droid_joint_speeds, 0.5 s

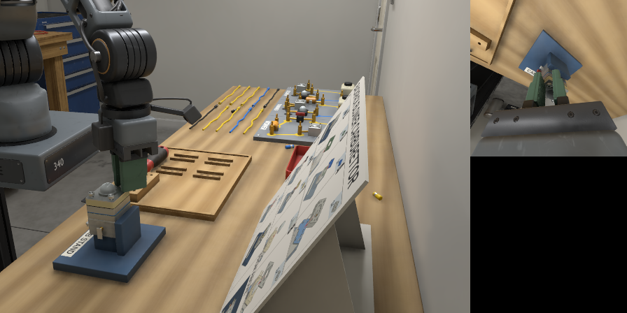R joints 33 27 107 -2 46 -78, 429 -242 938, -1 -2 -100, 72 -69 0, 16. Torso joints 504. Base. Camera 707 -832 1221, -18 92 -36, 98 20 1

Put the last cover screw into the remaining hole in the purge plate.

[-0.21, -0.30, 0.36, 0.01, -0.05, -0.68, 0.83, 0.000, 0.000, 0.000, 0.000]
